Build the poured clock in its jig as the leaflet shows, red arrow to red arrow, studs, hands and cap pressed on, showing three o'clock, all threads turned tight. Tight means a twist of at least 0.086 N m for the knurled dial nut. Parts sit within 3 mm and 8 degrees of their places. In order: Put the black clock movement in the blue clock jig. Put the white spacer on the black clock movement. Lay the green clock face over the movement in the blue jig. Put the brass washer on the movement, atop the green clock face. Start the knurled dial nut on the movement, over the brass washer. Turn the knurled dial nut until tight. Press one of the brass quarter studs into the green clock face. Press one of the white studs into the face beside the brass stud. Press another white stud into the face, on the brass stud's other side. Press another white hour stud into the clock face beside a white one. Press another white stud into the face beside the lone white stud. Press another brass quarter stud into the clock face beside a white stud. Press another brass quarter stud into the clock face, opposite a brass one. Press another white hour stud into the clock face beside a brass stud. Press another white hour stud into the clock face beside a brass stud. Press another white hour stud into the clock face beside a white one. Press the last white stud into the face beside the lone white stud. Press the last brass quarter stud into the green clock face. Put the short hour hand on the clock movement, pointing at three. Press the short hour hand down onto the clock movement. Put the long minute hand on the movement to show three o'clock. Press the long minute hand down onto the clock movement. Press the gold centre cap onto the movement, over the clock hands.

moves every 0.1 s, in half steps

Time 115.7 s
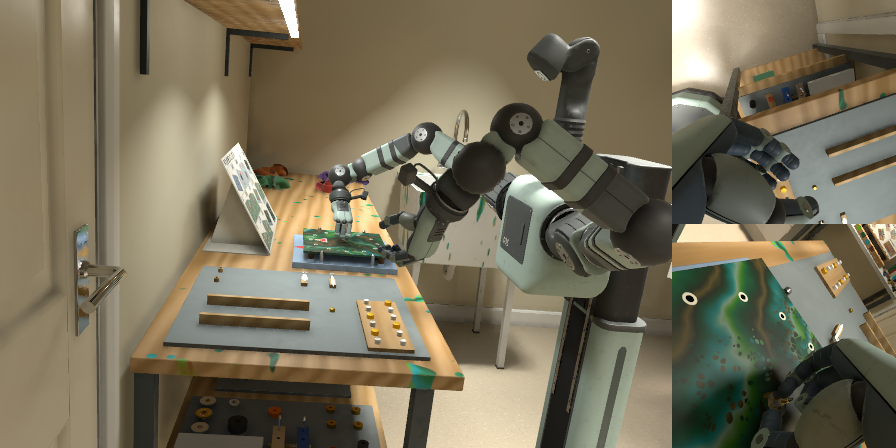C514 R519616651500600500516500401006t515525591i515552592m505536562r492534555e572536656 L527561467440524577485403519025t512479605i518442606m504442606r490442602e611542433

R503500500501500499500t500500499i500498499
Rt501505498i501497498m500500498r500500498
Rt501509496i501495496m500500497
Rt501506498i501496498r500500497
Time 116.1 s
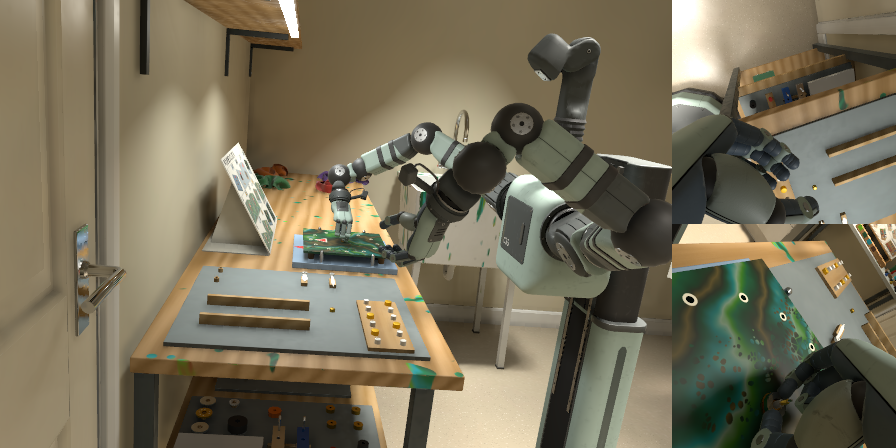C514 R519616651500600500516500401006t515525590i515551591m506536560r492534554e571536656 L527561467440524577485403519025t512479605i518442606m504442606r490442602e611542433

R503498500499514501500t500508497i501493497m500500497
R503498500499536501500r500500498
R501498501500564500500t501508497i502492497m500500497r500500498
R500498503500592500500i501492496r500500498e553452516
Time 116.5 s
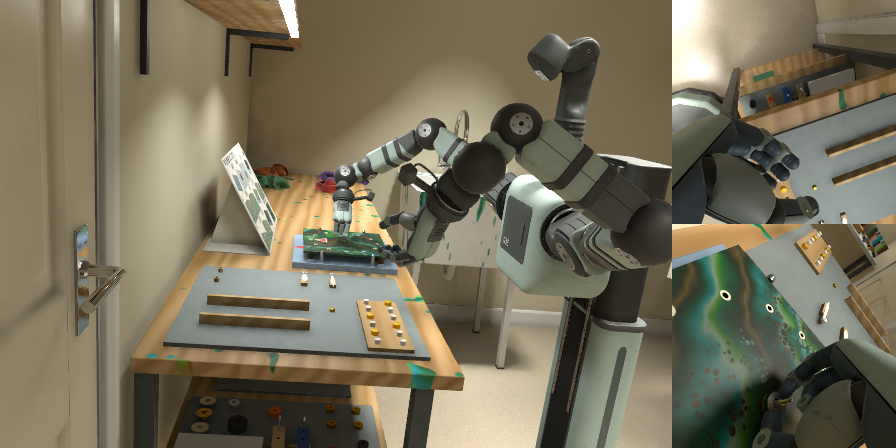C514 R519616651500600500489500401006t514525590i515551592m506537557r492534551e576531657 L527561467440524577485403519025t512479605i518442606m504442606r490442602e611542433

R502498504500606500500
R502498504500610500500t501509496i501492496m500500498r500500498
R502498504499612501500
R502498504500612503500
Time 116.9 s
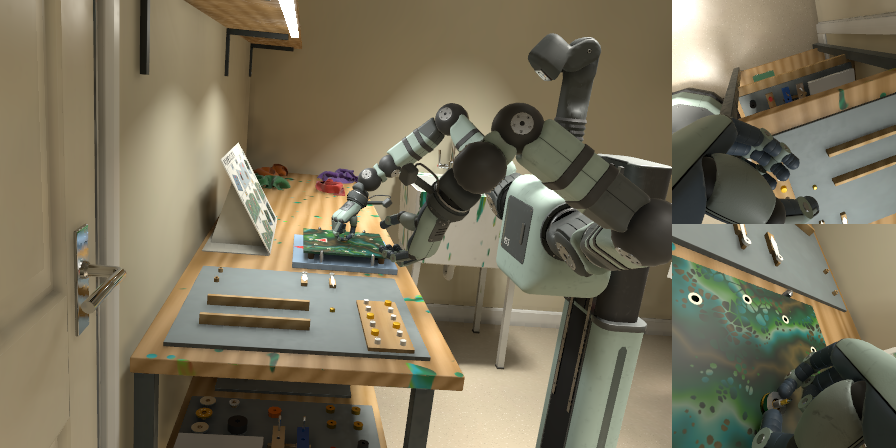C514 R519616651501600499419500441006t515525591i516550592m506537555r492534549e589520659 L527561467440524577485403519025t512479605i518442606m504442606r490442602e611542433

R502498504500612500500m500501498r500501499
R500498503500612500500
R501498501501608501500
R501498501501602501500r500501499
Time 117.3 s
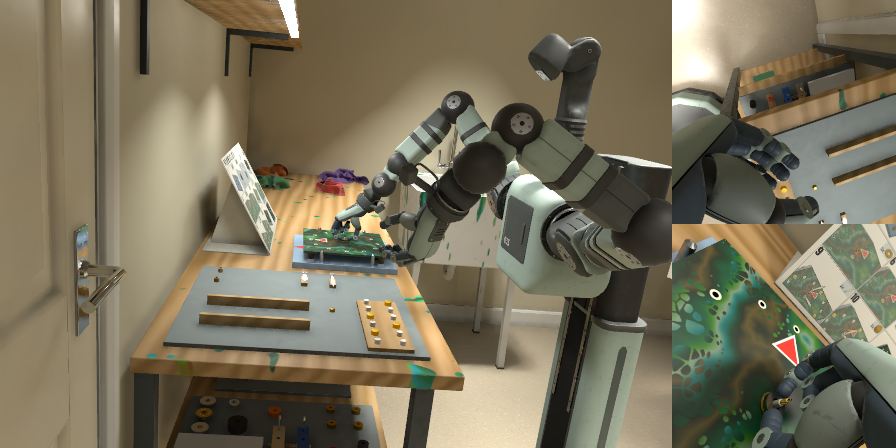C514 R520616652501600500402501521006t515525591i516551592m506538553r492535548e587512649 L527561467440524577485403519025t512479605i518442606m504442606r490442602e611542433

R500498500499598501500
R500498500499600501500
R501498499499602501500
R501498499500606500500
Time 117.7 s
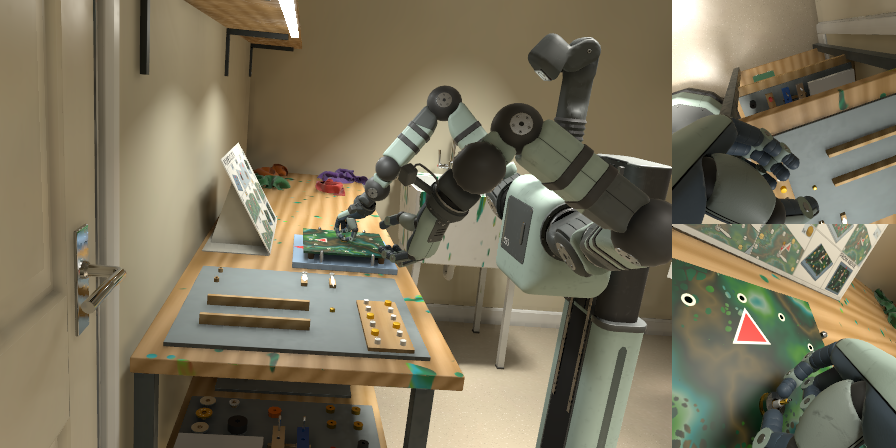C514 R520616652500600500444500583006t514525591i516551592m506538553r492536547e574510629 L527561467440524577485403519025t512479605i518442606m504442606r490442602e611542433

R501498499500612500500
R500498497499614501500
R501500496499614501500
R501500496497614500500
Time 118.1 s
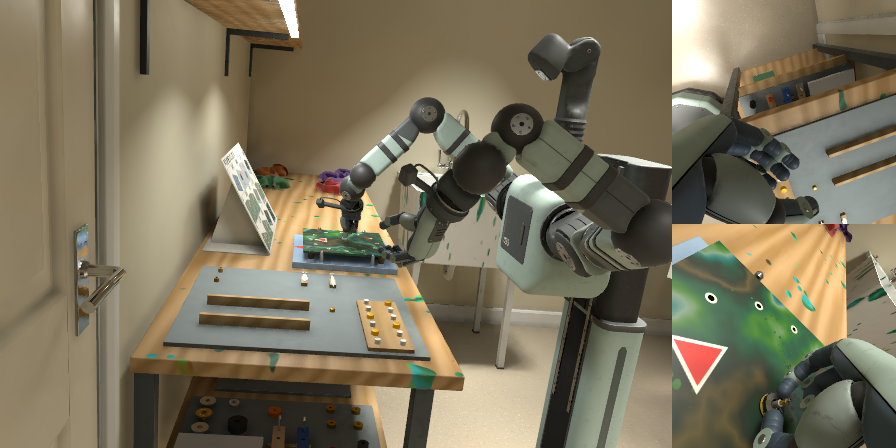C514 R520616652500600501525499597006t514525591i516551592m506538553r492536547e562520619 L527561467440524577485403519025t512479605i518442606m504442606r490442602e611542433

R501500496497612500500
R500500497497610500500
R501502496497606500500
R500502494496588502500e465580479
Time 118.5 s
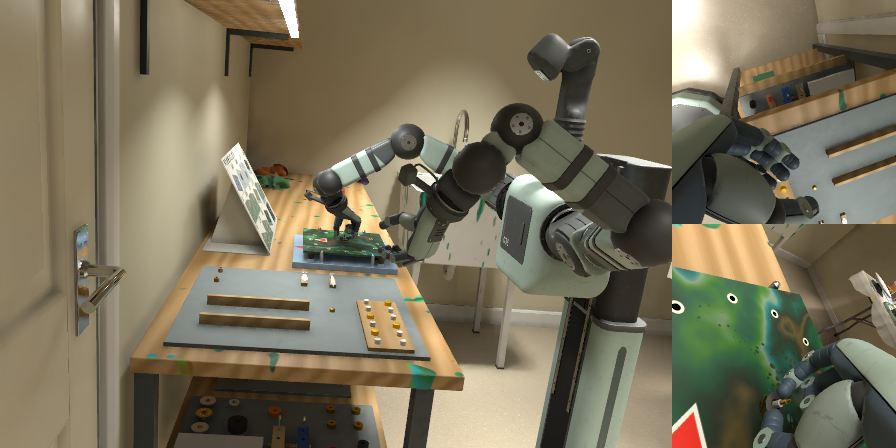C514 R521616651501600501588499547006t514525590i516551592m506538553r492536547e552538615 L527561467440524577485403519025t512479605i518442606m504442606r490442602e611542433

R497500494496564502500
R499500499497536500500
hold
R500500500t502507497i501491495
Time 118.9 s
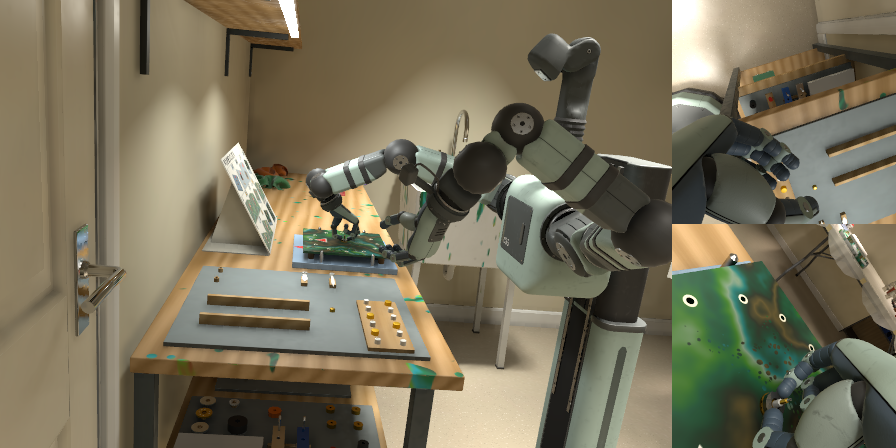C514 R520616651500600501599500517006t515526590i516551592m506538553r492536547e549545614 L527561467440524577485403519025t512479605i518442606m504442606r490442602e611542433

hold
Rt501506498i501492496
R500500500499502501500t500502499i501497498
R500498500499504501500t499500500i501500500
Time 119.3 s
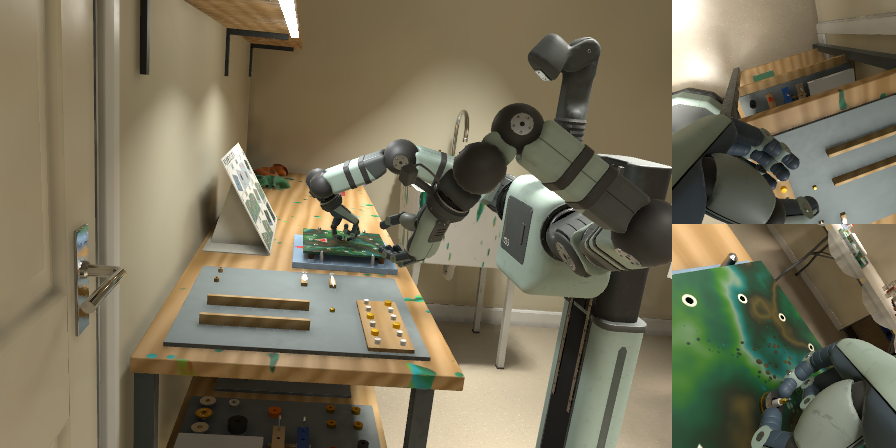C514 R520616651500600501599500516006t516526591i516551592m506538553r492536547e549545614 L527561467440524577485403519025t512479605i518442606m504442606r490442602e611542433

R500498500497496500500t499499500i500501500
R501500501499486499500t499498500
R503500503500470500500i500501500
R504500504500454500500t500496500i500503500
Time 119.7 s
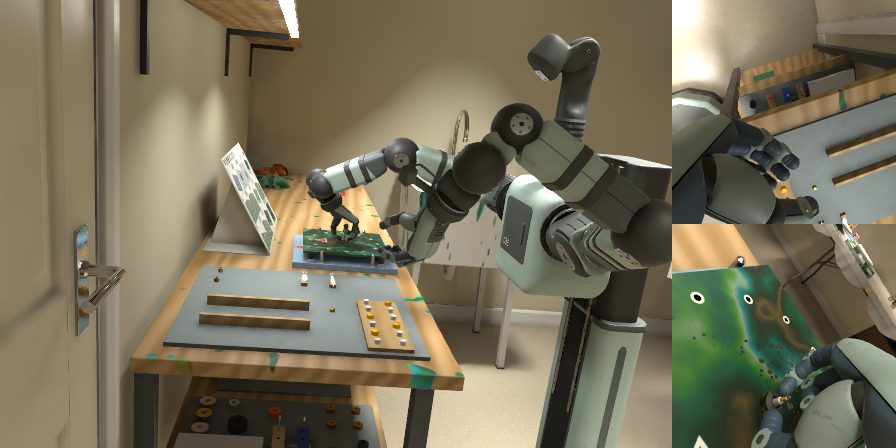C514 R520616651500600500596500527008t515524590i516553592m506538553r492536547e550543613 L527561467440524577485403519025t512479605i518442606m504442606r490442602e611542433

R506500505500430500500t500496500i500505500
R506500505500406500500t500498500i500505499
R502498504500396500500i499503499m500499503r500499503
R499498504501394501500m500500505r500499504e543426506
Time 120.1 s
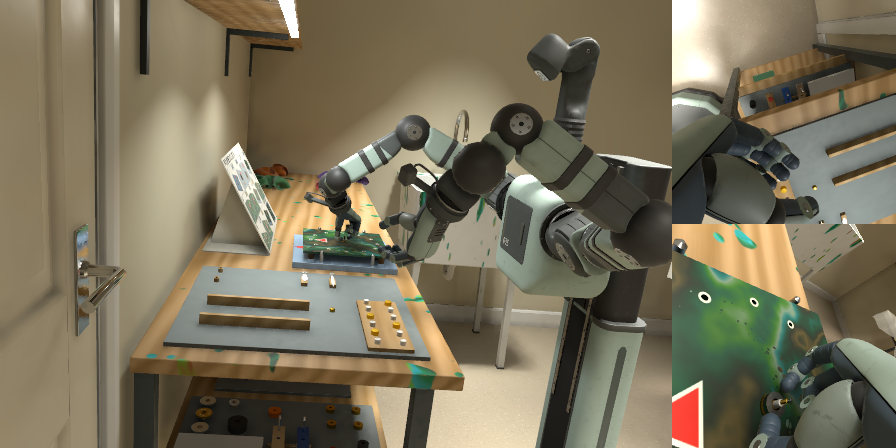C514 R520616651501600500560500580013t515521590i516558592m506537553r492535548e557528617 L527561467440524577485403519025t512479605i518442606m504442606r490442602e611542433

R499498504501394501500i499500500m500500506r500499505
R502498504501396501500i499499500m500500505r500499505
R502500504500396500500m500500504
R500500506500396500500m500500503r500500503
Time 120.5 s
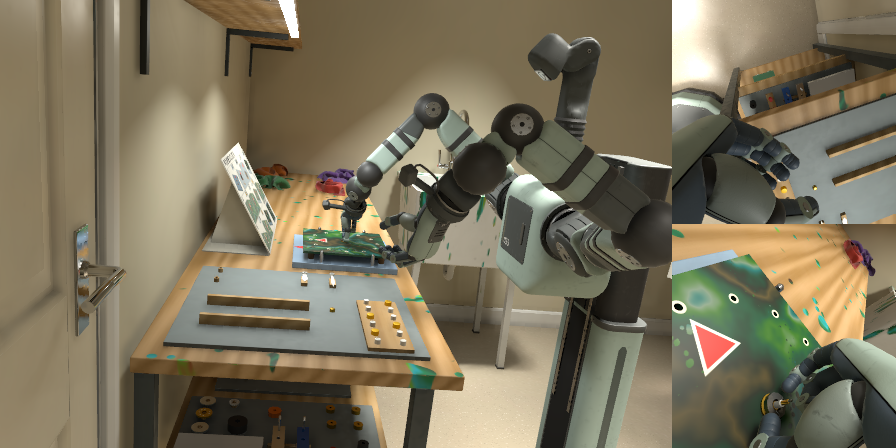C514 R520616652501600500484500599013t515521590i514557592m506537560r492534554e567514621 L527561467440524577485403519025t512479605i518442606m504442606r490442602e611542433

R499500504500396500500
R499498504500396500500
R499498504501398501500
R500500503500398503500e546496563
